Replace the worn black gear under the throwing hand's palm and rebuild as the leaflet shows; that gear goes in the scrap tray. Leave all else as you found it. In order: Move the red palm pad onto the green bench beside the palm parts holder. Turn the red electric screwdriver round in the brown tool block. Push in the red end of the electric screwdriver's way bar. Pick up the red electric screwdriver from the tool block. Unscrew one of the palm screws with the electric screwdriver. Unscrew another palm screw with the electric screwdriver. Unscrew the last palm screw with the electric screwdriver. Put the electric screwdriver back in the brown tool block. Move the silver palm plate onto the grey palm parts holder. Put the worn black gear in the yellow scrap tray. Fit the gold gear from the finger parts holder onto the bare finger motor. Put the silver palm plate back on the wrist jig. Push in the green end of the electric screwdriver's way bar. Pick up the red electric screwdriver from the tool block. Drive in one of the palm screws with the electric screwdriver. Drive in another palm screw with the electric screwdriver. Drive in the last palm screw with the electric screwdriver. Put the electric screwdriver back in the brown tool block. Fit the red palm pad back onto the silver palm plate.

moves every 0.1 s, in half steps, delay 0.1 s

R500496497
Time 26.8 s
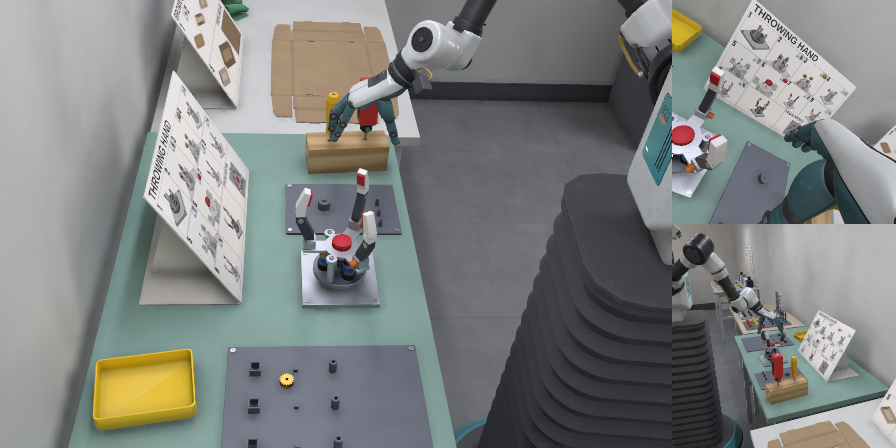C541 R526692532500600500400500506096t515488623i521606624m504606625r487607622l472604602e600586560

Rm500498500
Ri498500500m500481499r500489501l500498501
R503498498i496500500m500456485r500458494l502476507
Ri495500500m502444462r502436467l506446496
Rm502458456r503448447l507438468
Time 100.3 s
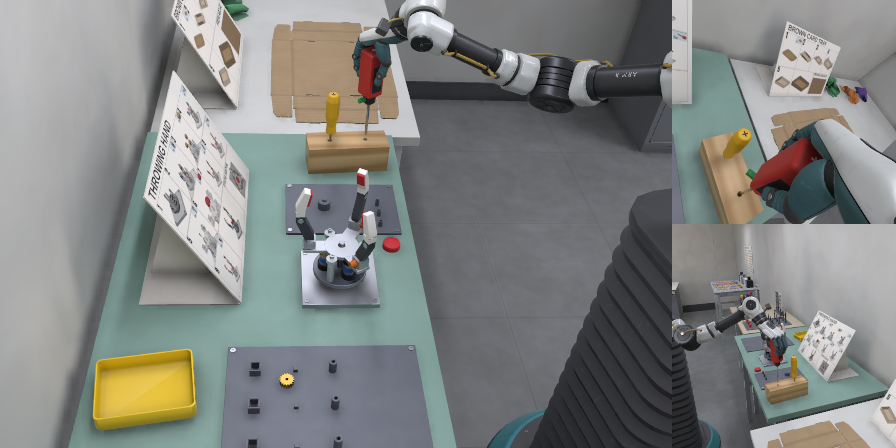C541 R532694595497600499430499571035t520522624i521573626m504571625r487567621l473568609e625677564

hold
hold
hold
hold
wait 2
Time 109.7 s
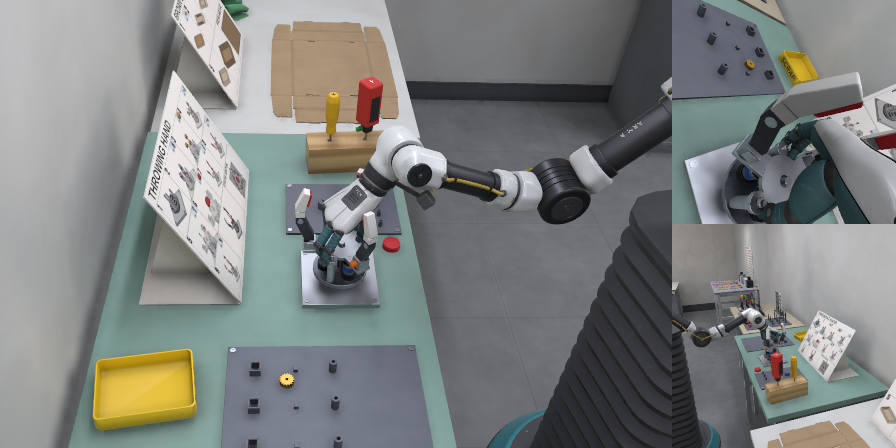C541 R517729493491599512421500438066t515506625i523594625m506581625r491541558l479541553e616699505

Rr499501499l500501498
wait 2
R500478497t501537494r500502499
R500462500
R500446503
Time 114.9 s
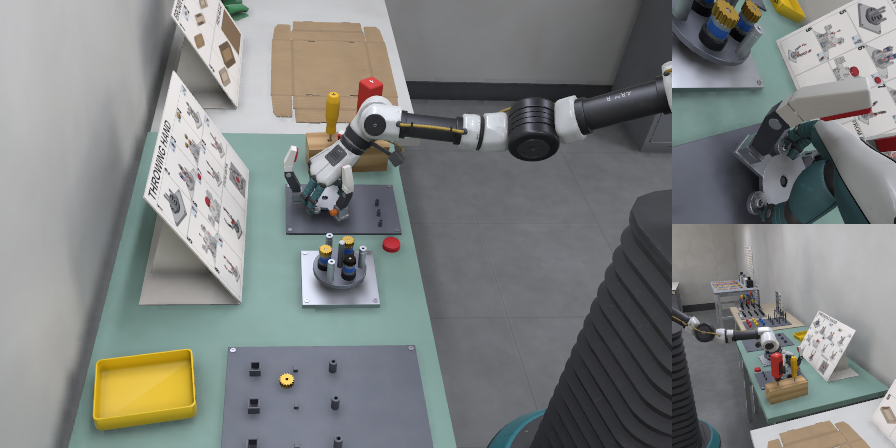C541 R509745548489598516420501440068t514505625i524595625m507581626r490543556l478542551e607684532

R504450499t501494500i500505500m500514500r500498504l500499504
R503416498m500512500r500499503l500499503
R503398498t501498500i500498500m500507500r500498507l501498506
R505388496t501500500i500494500r500499504l500499503
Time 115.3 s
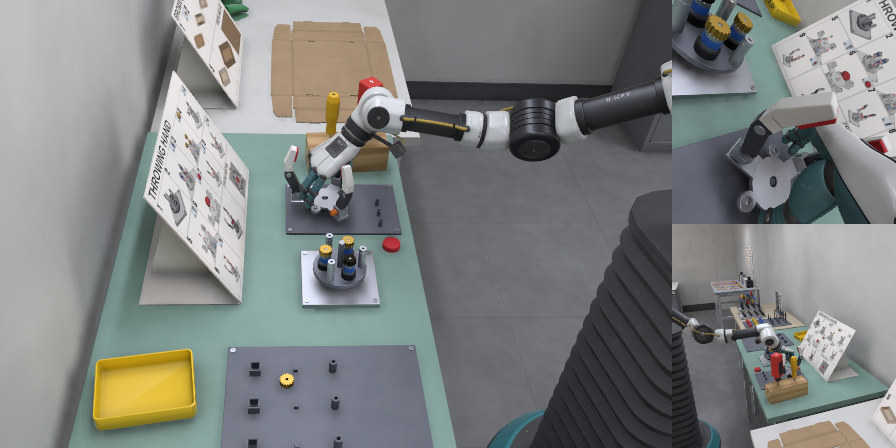C541 R510737548489598516420501440084t514499625i524601625m507593626r490542559l478541553e609685535

R502386499t500501500i500494500r500500504l500500503
R502388499t500501500r500500502l500500502
R502396499r500500502
R503416498r500500502l500500502
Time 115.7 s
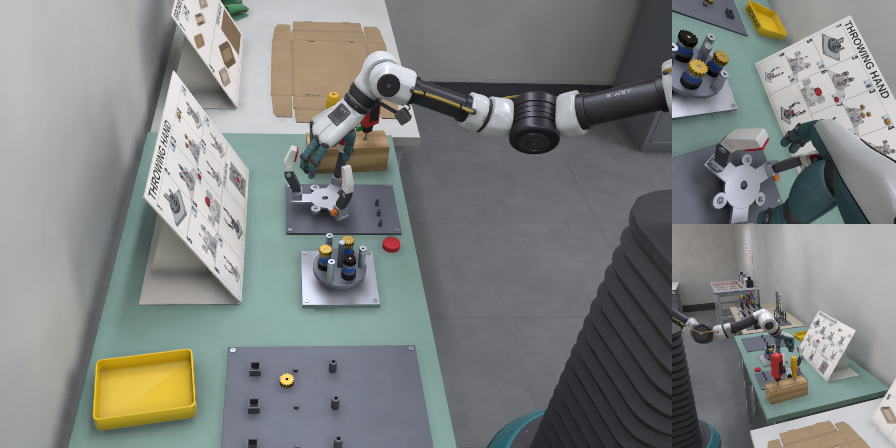C541 R510717548489598516420501440081t515499625i524595625m507594626r490541563l478540557e609683538

R503440498r500500502l500500501
R503466498r500499501
Rr500499501l501499501
hold
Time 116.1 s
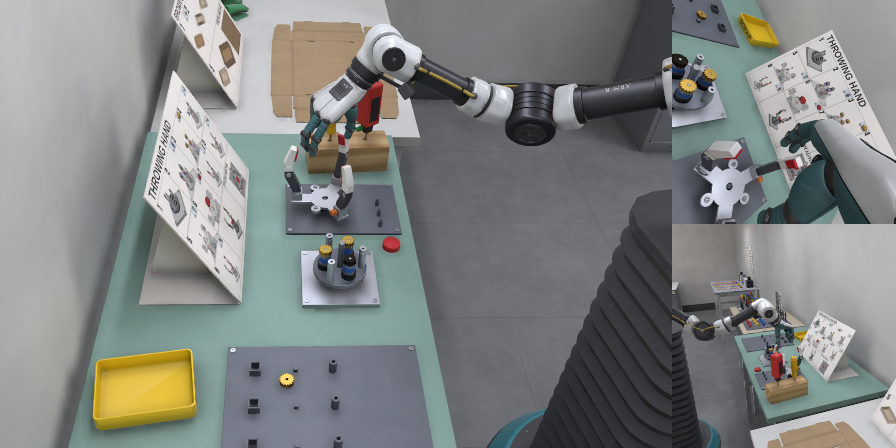C541 R510705548489598516420501440080t515499625i524595625m507594626r490541566l478540559e607679539

hold
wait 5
R507492475499492498500t500511500i500488500m500489500
R509490449498482494500i500487500
R515488415497470492500t500510500i500488500m500488500
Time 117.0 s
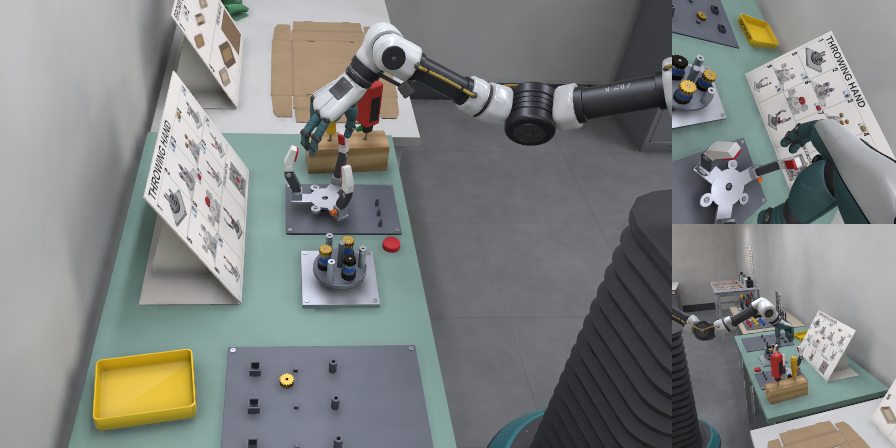C541 R510705546490598515422501438070t515504625i524589625m507589626r490540566l479539560e606679538

R517490398496464488500t500509500i500488500m500488500
R520498389496460488500t500509500i500488500m500488500
R520506389495458489500t500509500i500495500m500494500
R523520389493458490500t500509500i500495500m500495500
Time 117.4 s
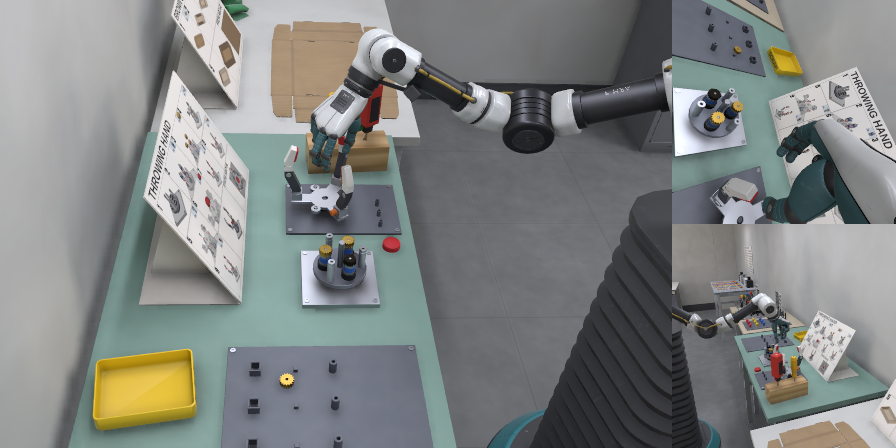C541 R513704527494599511439505421043t515516625i524573625m507574626r490540566l479539560e603679528

R521530393493458490500t501506499i500495500m500495499r500500499l500500499
R522542397493460490500t500503500i500497500m500497500r499500500l500501500
R521548400492462493500t501509498i500495499m499494498r500500499l500500499
R524550404492464493500t500501500i500501500m500501500r500500501l500500501
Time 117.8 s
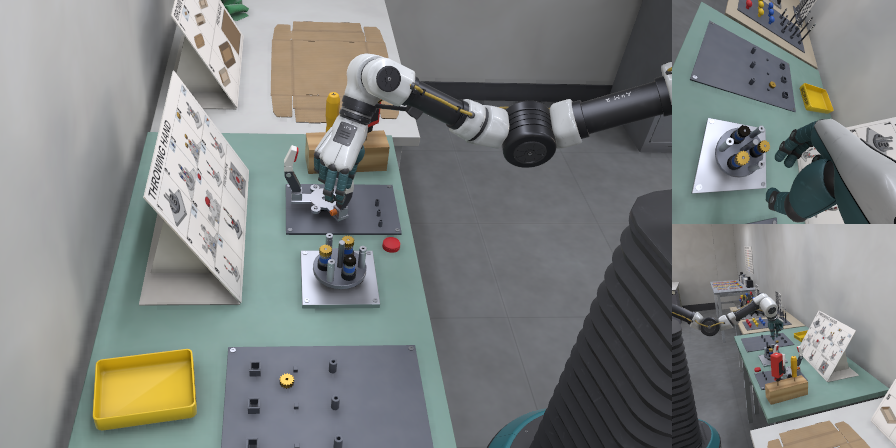C541 R516710509497600506459504409032t515523624i524569625m507570625r490540566l479539559e601679520

R522550412492466496500
R520540429493474498500t499496501
R516530451496482498500
R511514475
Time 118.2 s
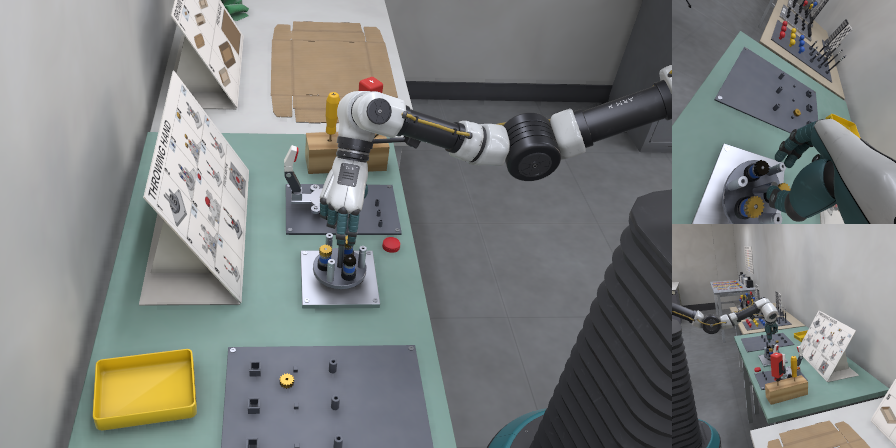C541 R520721491500600501482500402031t515524624i524570625m507570625r490540567l479539560e600680510

R506502491500496500500r500500499
hold
hold
hold
R502520499
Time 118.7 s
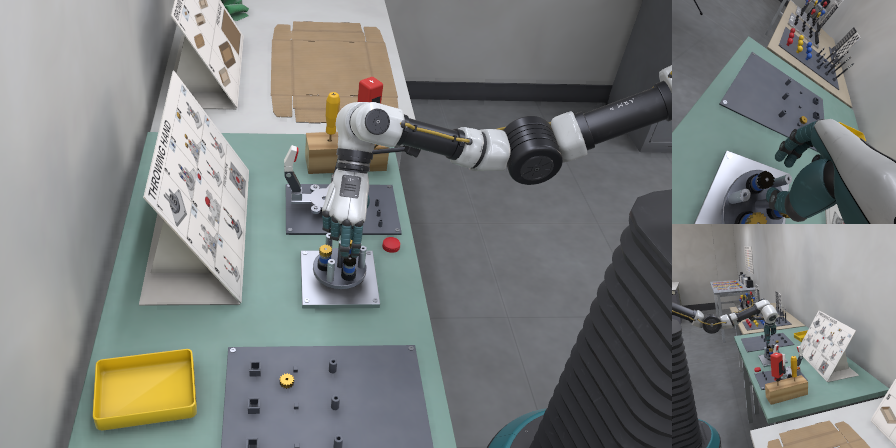C541 R521722489500600500485500401032t515523625i524570625m507571625r490540566l479539560e600680509

R503542500
R503548500
R503534500
R502514499
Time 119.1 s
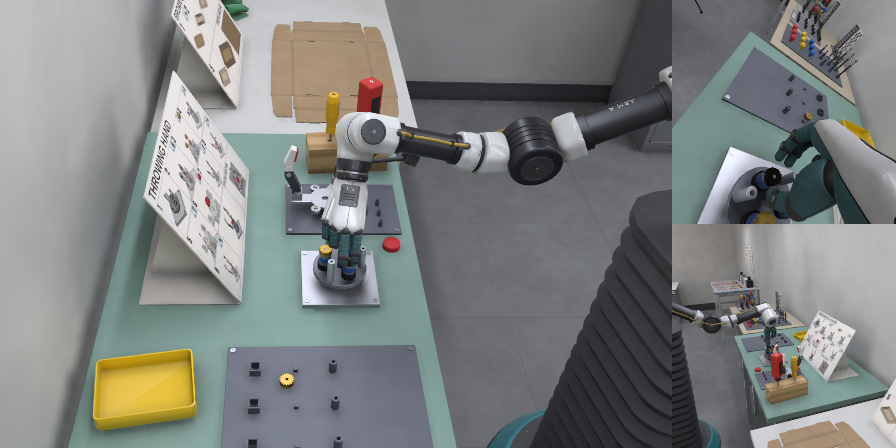C541 R521728490500600500485500401032t515523625i524570625m507571625r490540566l479539560e600680509

R503504498
hold
hold
hold
Rt500512500i500488500m500488500
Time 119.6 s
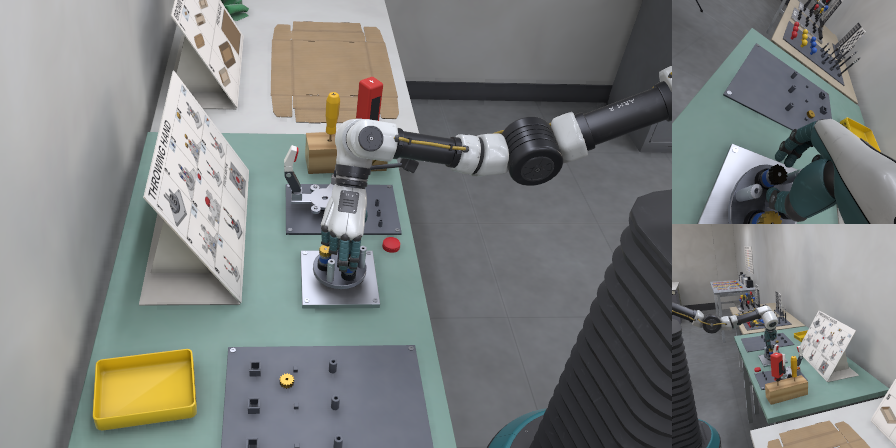C541 R521731490500600500485500401032t515523625i524570625m507571625r490540566l479539560e600680509

hold
Rt500503500i500499500m500499500
Rt501507498i499499499m499499499r500500499l500500499
Rt501513496i499496498m499496497r500500497l501500497
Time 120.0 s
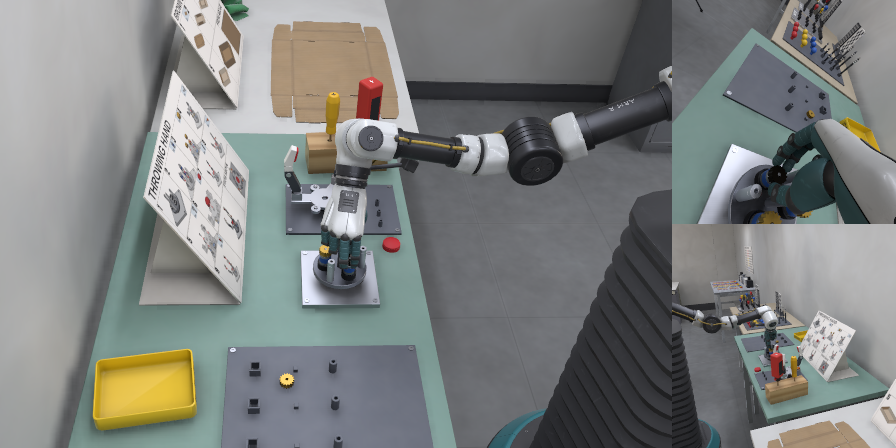C541 R521731490500600500485500401020t515530625i524564626m507565626r490540566l478539560e600680509

Rt501515495i499493497m499493497
Ri499493498r500500497l501501497
Ri499492498m500493498r500500497l501501497
hold
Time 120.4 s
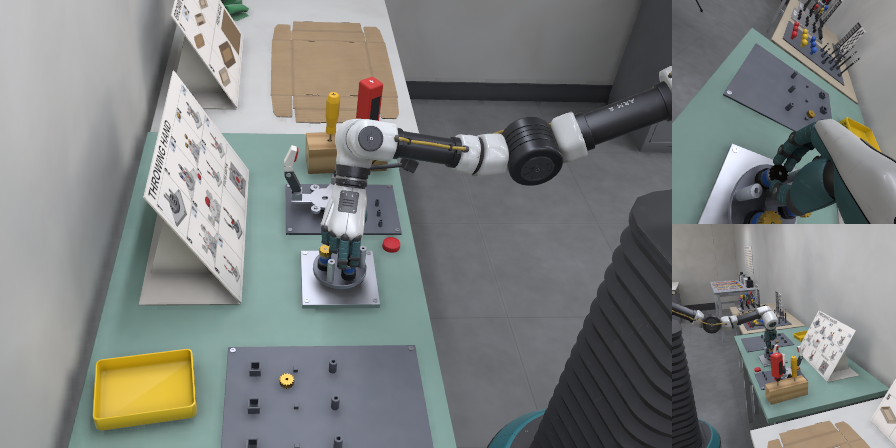C541 R521731490500600500485500401016t515532624i524563625m506564625r490540562l479539557e600680509

Rr500500497l500500498
Ri499493498m500493497r500500497l500500498
R504494499
R504482499r500501498l500501498
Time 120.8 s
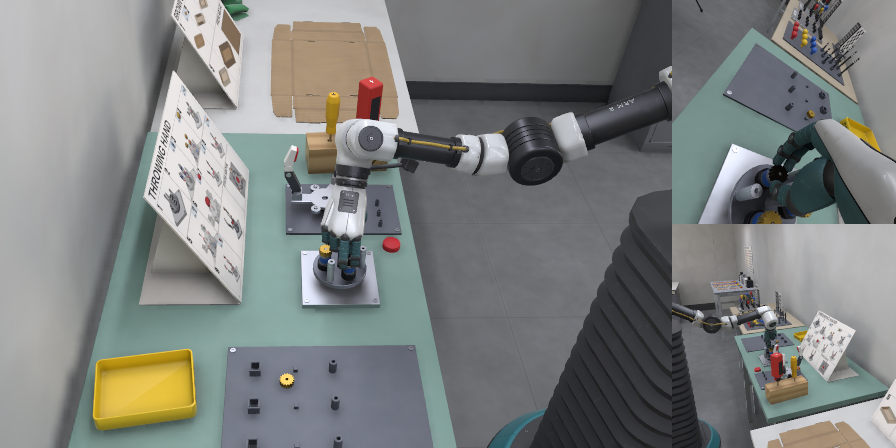C541 R521731490500600500485500401016t515532624i524562625m506563625r490540559l479540553e600680509

R503466500
R502446503500502500500
R500436510500510500500r500501499l500501499
R497446530499528498500
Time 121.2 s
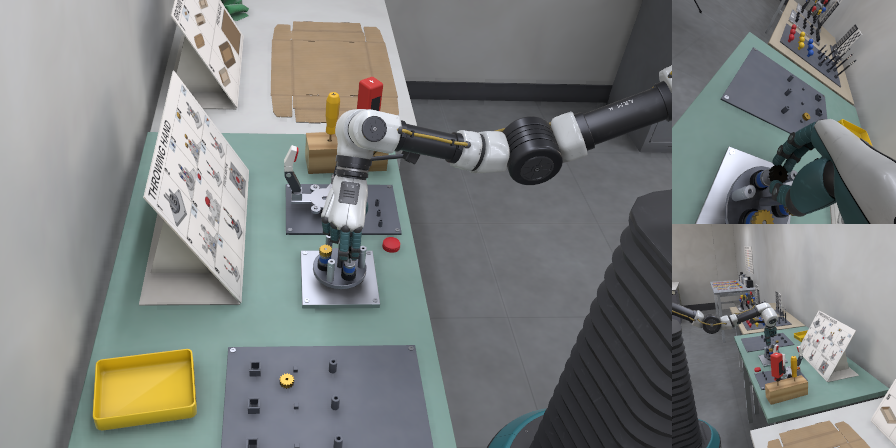C541 R521724490500600500484500401016t515532624i524562625m506563625r490541558l479541552e601680509

R492466550500546497500
R491488569500558497500r499501499
R488498575502562499500
R491506579500562500500
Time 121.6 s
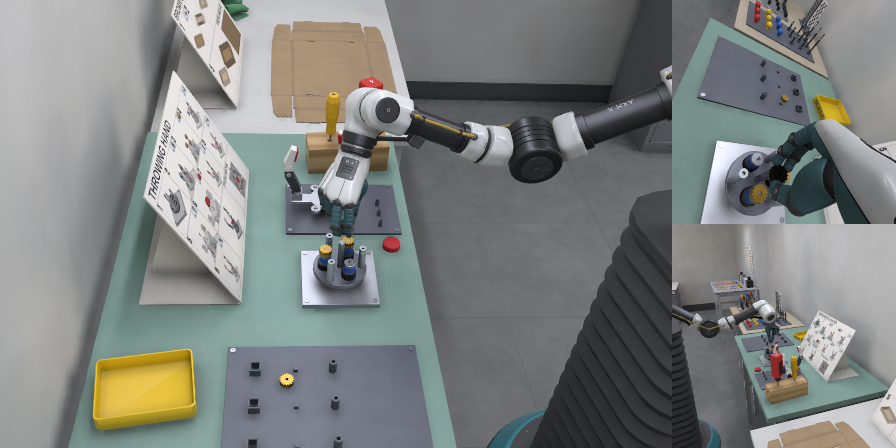C541 R519719502502600500451501413016t515532624i524562625m506563625r490542556l478542552e605685518

R491508576501562502500
R493510575501562502500
R495510571501560502500
R498508561501550502500
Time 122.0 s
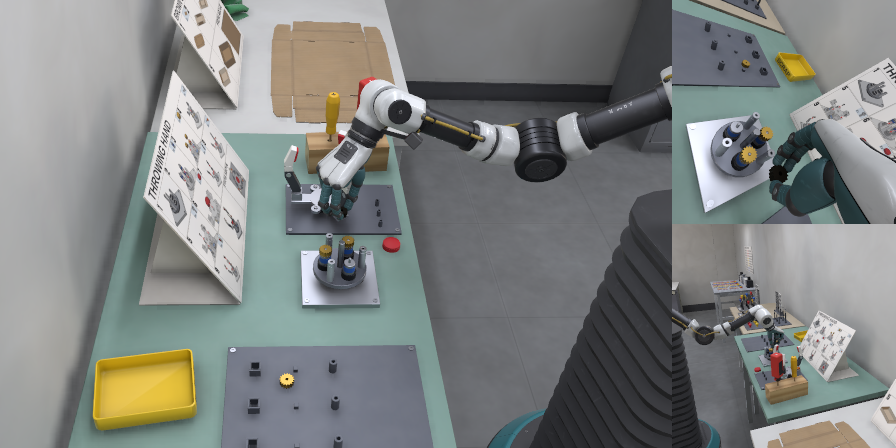C541 R516722517501600500421501439016t515532624i524562625m506563625r490542556l478542551e611691526

R500504547500536503500
R500500527501520502500
R501498509501508502500
hold
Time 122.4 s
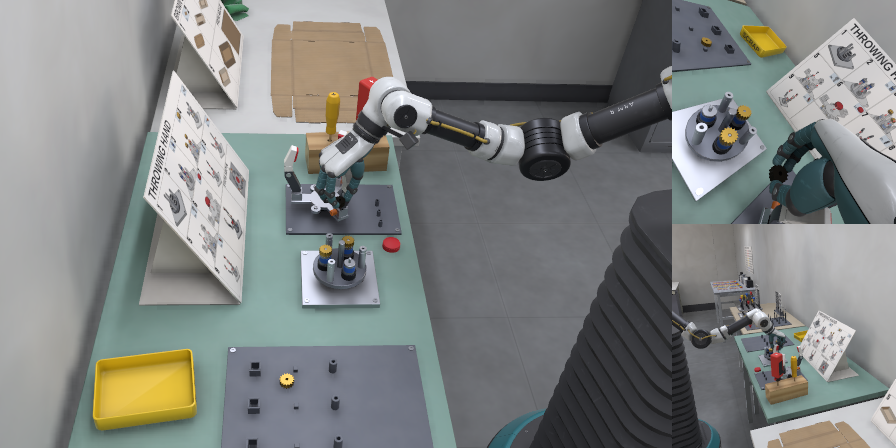C541 R516723523500600500411500453016t515532624i524562625m506563625r490542556l478542551e613692529

hold
hold
B502500502
B507501509
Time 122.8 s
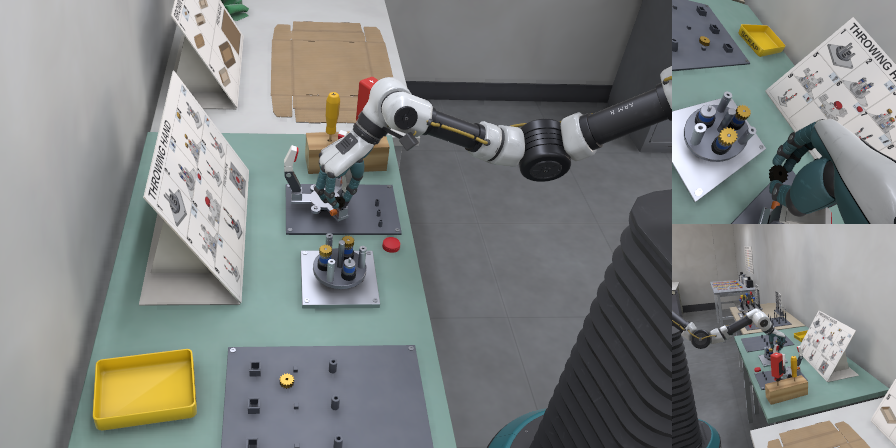C541 R516723523500600500411500454016t515532624i524562625m506563625r490542556l478542551e614693529

B514502520
B523504531
B530505540
B536506548
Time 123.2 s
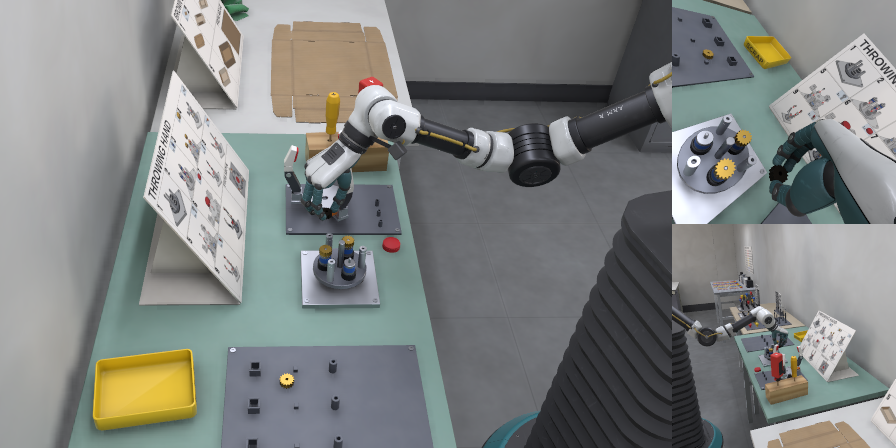C541 R507722510499600500414499448016t515532624i524562625m506563625r490542556l478542551e606693523

B541507556
B545508560
B547509564
B548509565
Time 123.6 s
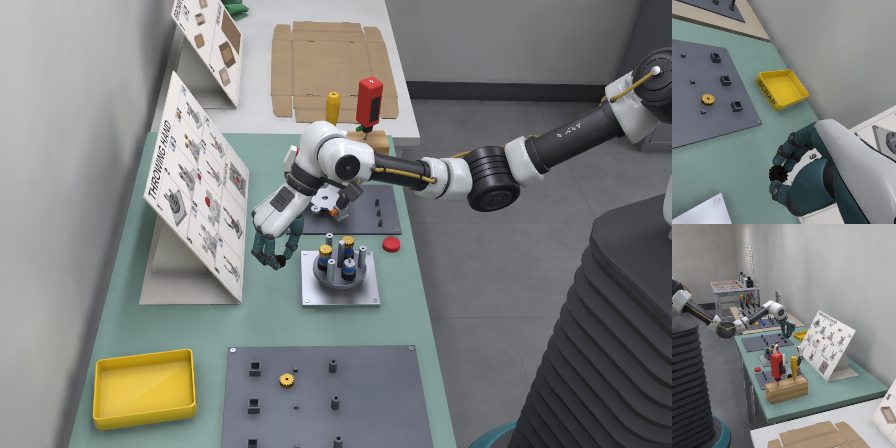C541 R486723473500600500424500435016t515532624i524562625m506563625r490542556l478542551e583693504

B547509564
B546509562
B542508558
B538507552
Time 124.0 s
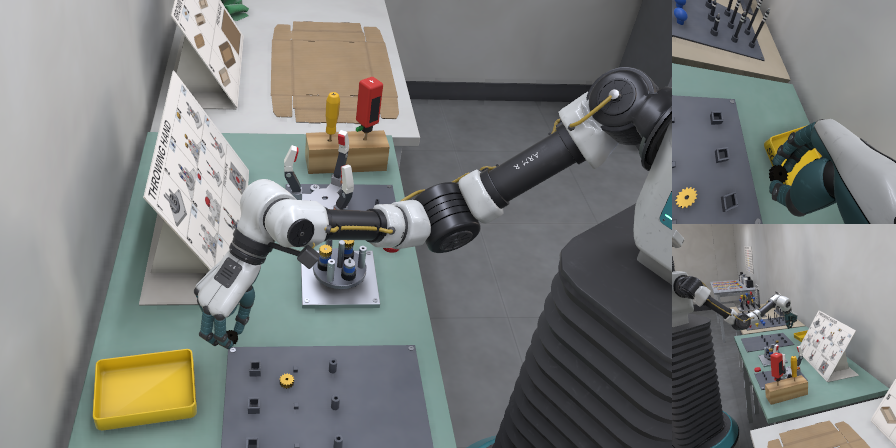C541 R469723423500600500438500421016t515532624i524562625m506563625r490542556l478542551e556693469

B532505543
B525504534
B518503525
B510502514
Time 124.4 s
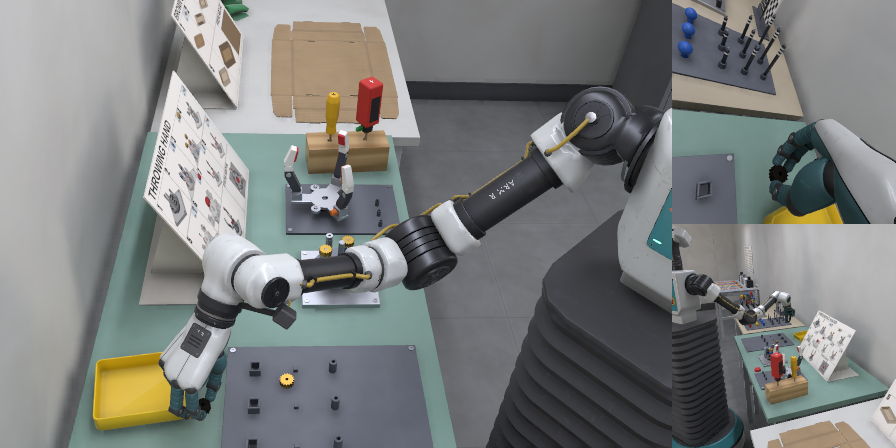C541 R464723397500600500447500415016t515532624i524562625m506563625r490542556l478542551e546693452

Rt501513497i498492498r500501499l500500499
hold
hold
hold
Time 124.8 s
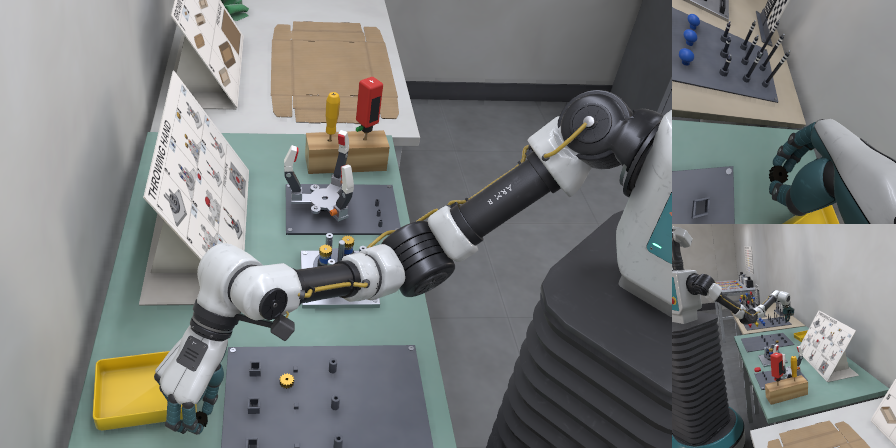C541 R464723395500600500448500415016t514531624i523562625m506563625r490543556l478542551e545693450

hold
hold
hold
hold
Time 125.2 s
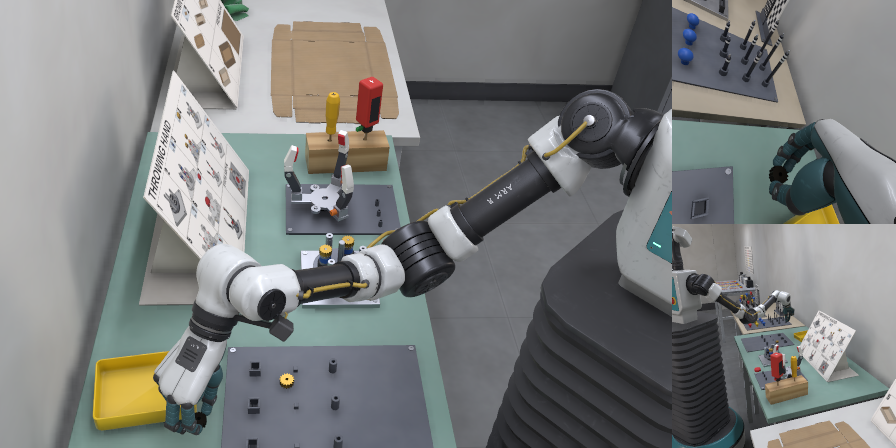C541 R464723395500600500448500415016t514531625i523562625m506563625r490543555l478542551e545693449

hold
R490504520500518500500
R473512542500538500500
R461522565500556500500
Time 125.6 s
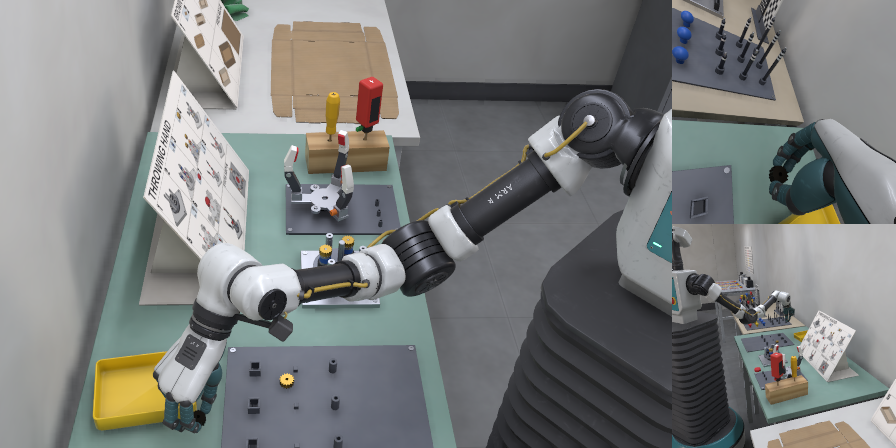C541 R463724397500600500442500418016t514531625i523562625m506563625r490543555l478542551e545693450

R457524573500564500500
R454526576500568500500
R454526576501568502500
R452526577501568502500
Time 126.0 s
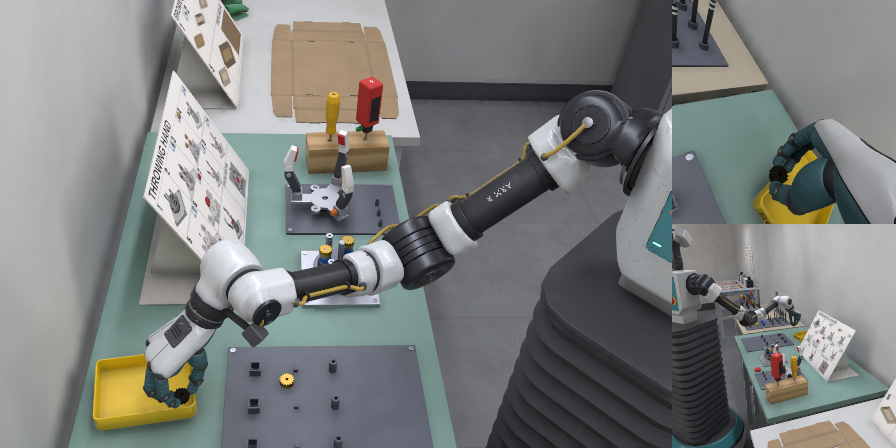C541 R454729410501600499414500449016t514531625i523562625m506563625r490543555l478542551e546695455

R455526575501568502500
R462520563501558502500
R471514548501546502500
R484506526501526502500
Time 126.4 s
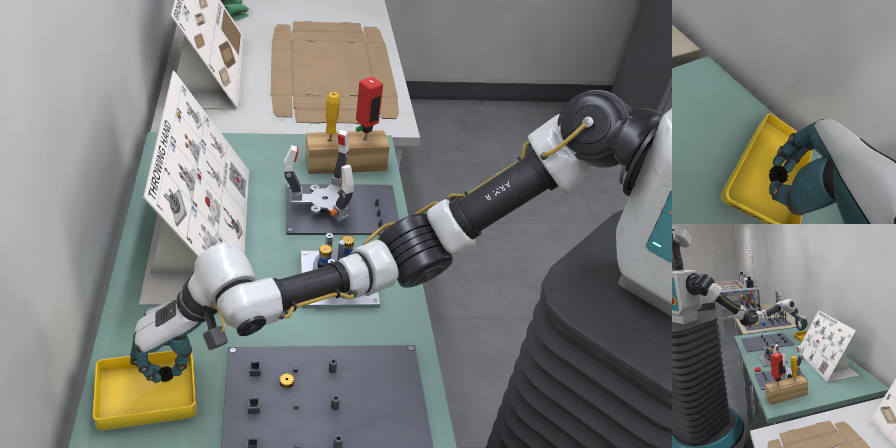C541 R445734424500600499401500487016t514531625i523562625m506563625r490543555l478542551e545693455

hold
R503496500
hold
hold
R504522502
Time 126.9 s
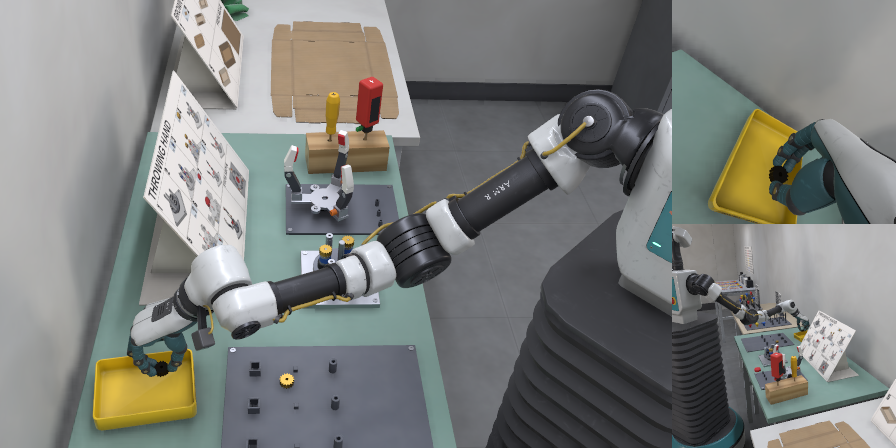C541 R444735426500600500400500495016t514531625i523562625m506563625r490543555l478542551e544693454

R502546503
R502562503
R501554502500500500500
R503540500
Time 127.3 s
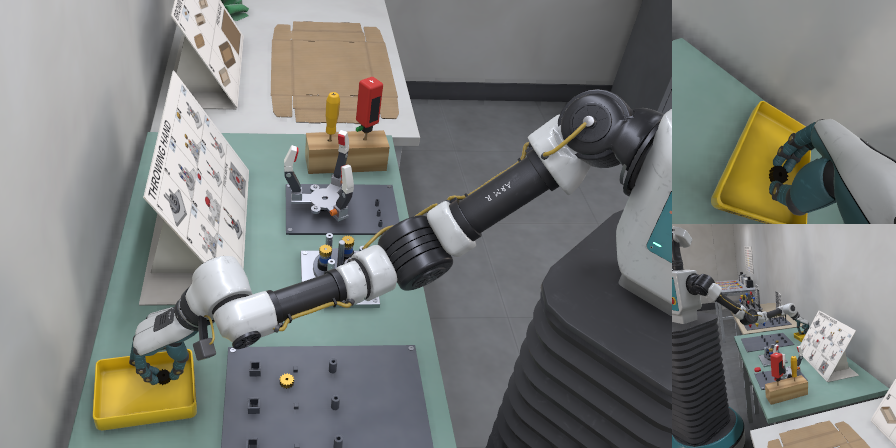C541 R443743426500600500400500495016t514531625i523562625m506563625r490543555l478542551e545693453

R504526499
hold
hold
hold
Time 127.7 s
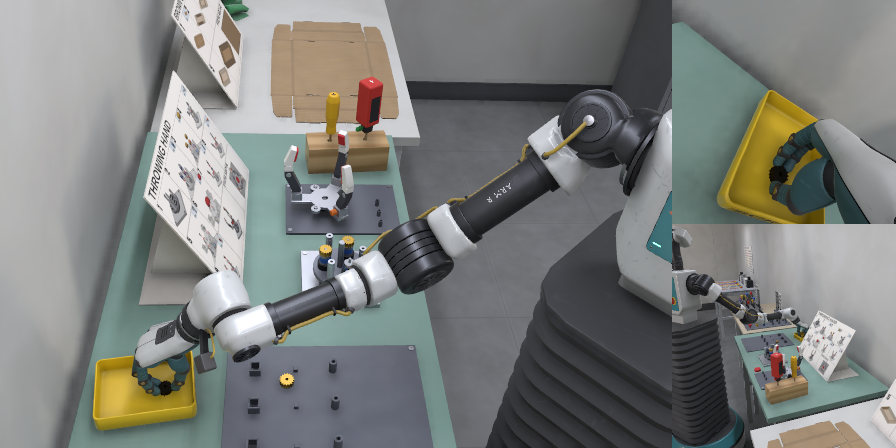C541 R443749426500600500400500495016t514531625i523561625m506563625r490543555l478542551e545693451

hold
Rt501507498i499496499m500497499
Rt500501500i500500501m500499500
Rt500498500i500502500m500502500
R503492500t500496500i500504500m500504500
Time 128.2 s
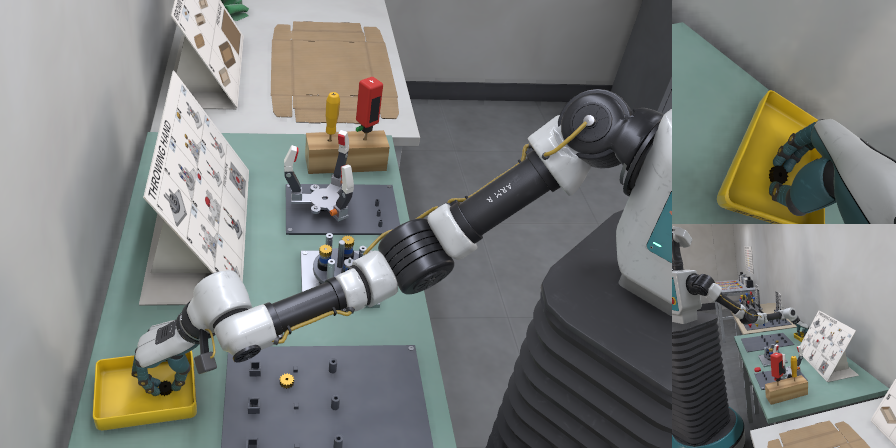C541 R443749426500600500400500495018t514530625i523562626m506564625r490543555l478542551e545693451

R503470500t500491500i500510499m500509500r500499502l500499501
R506444501500498500500t501492499m500509500r500498506l501498505
R517428503500488500500t501495500i500505500m500504500r500499504l501499504
R532432504500474500500t501499500r500497504l501498504
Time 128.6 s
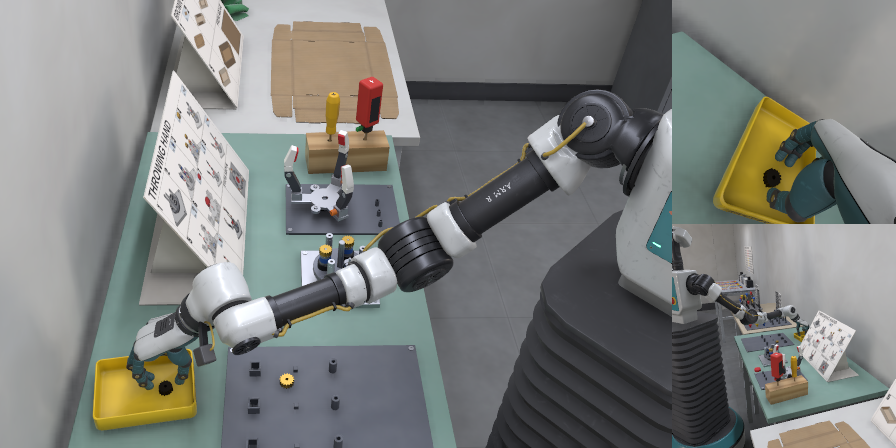C541 R444743426500600500400500494035t514522624i523571625m506573625r490541559l478540553e545693452

R546452506500456500500r500499505l500499504
R559476506500442500500
R566494509500434500500l500501503
R568498508499432498500r500500502l501500502
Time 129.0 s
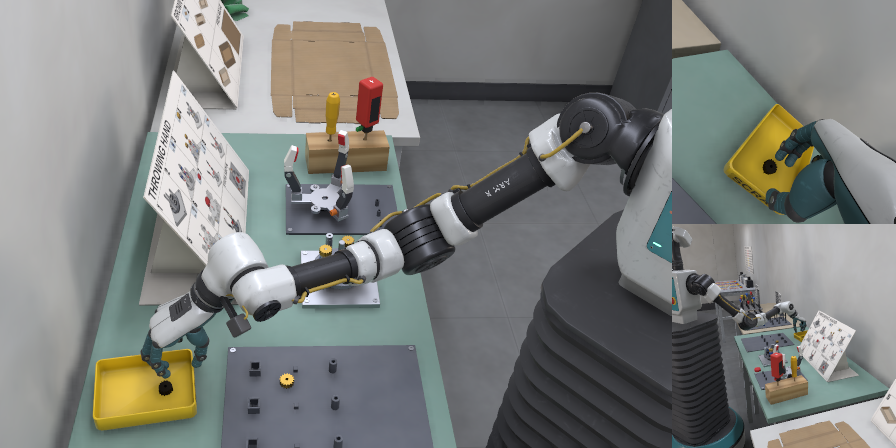C541 R452736427500600501406500465035t515522625i523571626m506572625r490540564l478539558e548697465

R569498507499432498500
R569498507499432498500r500500501
R569500507497432500500
R569500507497432500500
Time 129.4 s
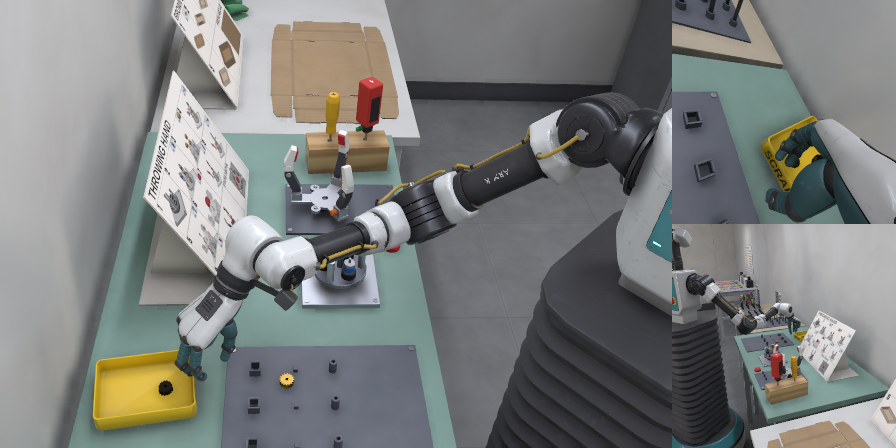C541 R465736429500600501430500429035t515522625i523571626m506572625r490540566l479539560e551696482

R569500507499432498500
R569498507499432498500
R568498508499434498500
R568500508499434498500
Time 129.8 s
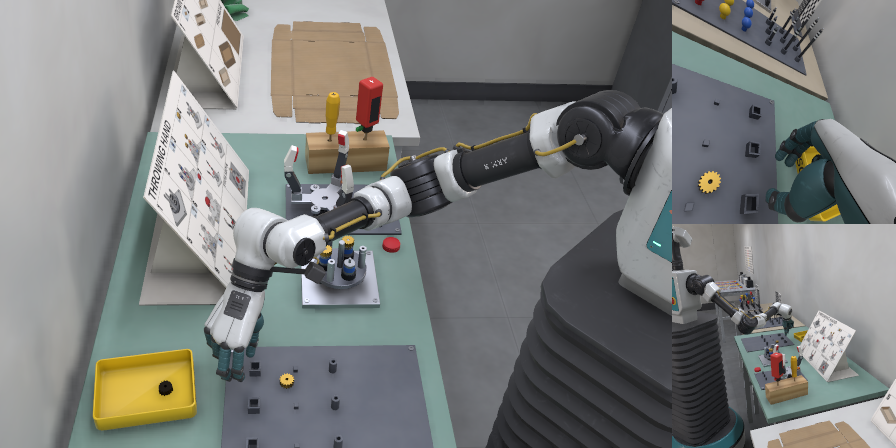C541 R479737430500600500472500404035t515522625i523571626m506572625r490540566l479539560e551689496

R568500508499432498500
R566500506499434498500
R556498506500444500500
R544498505500458500500
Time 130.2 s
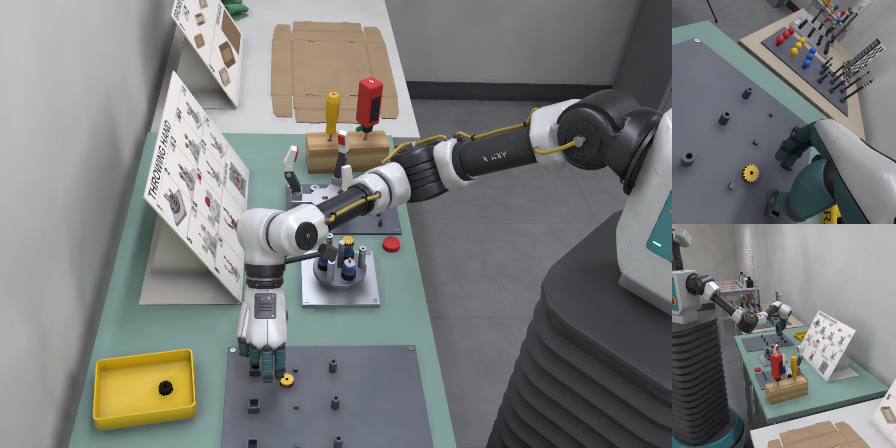C541 R490737432500600500510500400035t515522625i523571626m506572625r490540566l479539560e551687499

R525498504500476500500
R511498502499490498500
hold
hold
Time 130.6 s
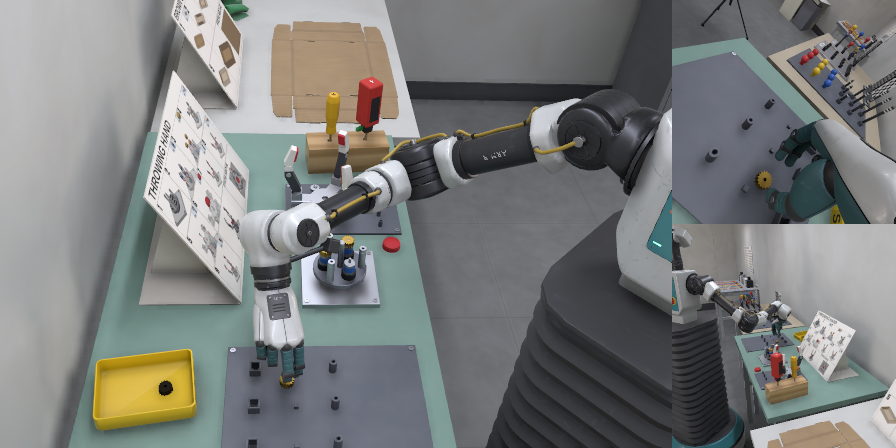C541 R494737432500600500525500403035t515522625i523571626m506572625r490540566l479539560e551686500

hold
hold
R500498497
hold
R500498497
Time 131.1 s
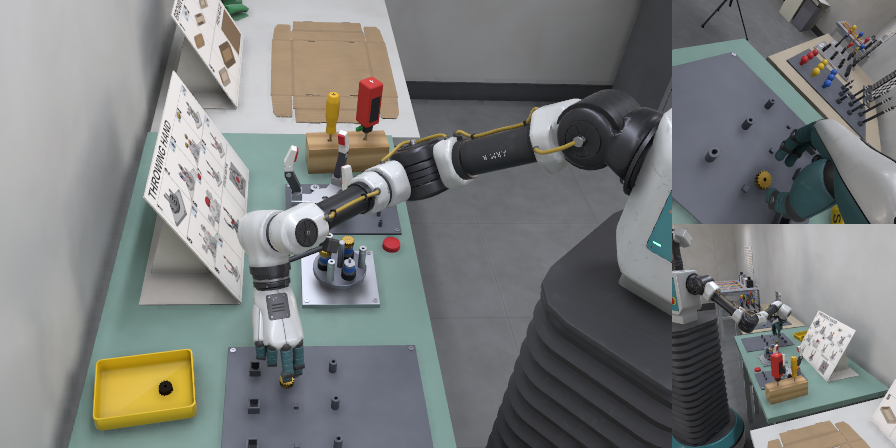C541 R494737432500600500524500403035t515522625i523571626m506572625r490540566l479539560e551686500

hold
hold
R502514496
R502534496501500502500
R502548496
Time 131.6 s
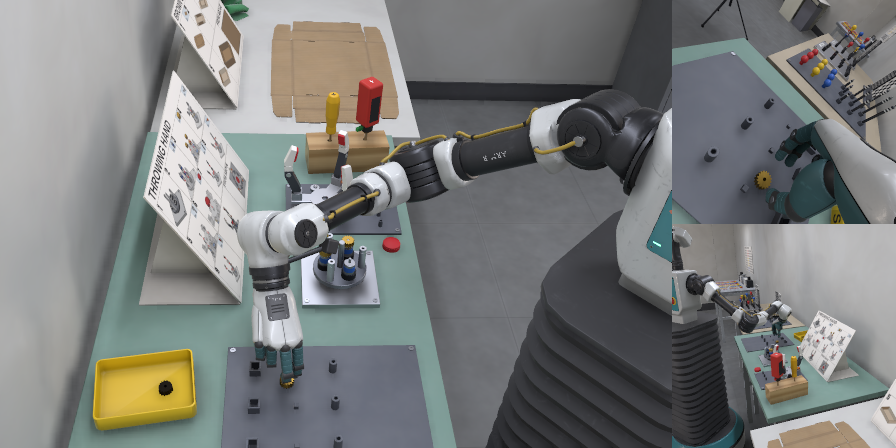C541 R494739432500600500524500403035t515522625i523571626m506572625r490540566l479539560e552689498

R502544499
R502534499
R502522499
R502510499
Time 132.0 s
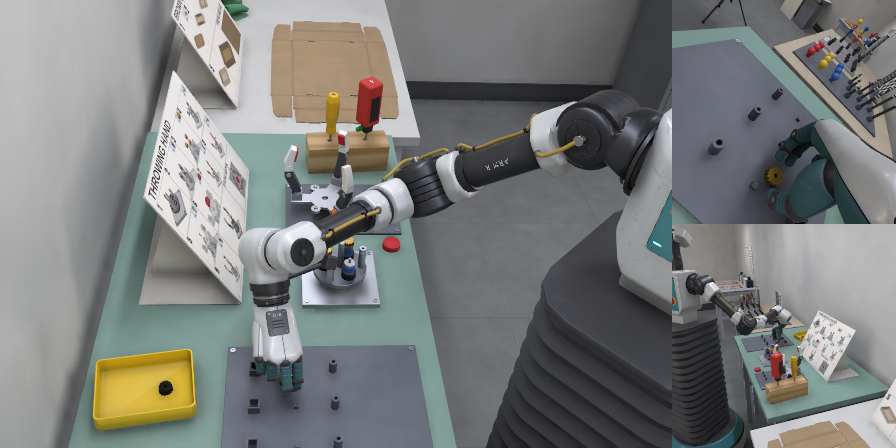C541 R494747432500600500524500403035t515522625i523571626m506572625r490540566l479539560e553693494

hold
R503498500
hold
hold
Rt500513500i500487500m500489500
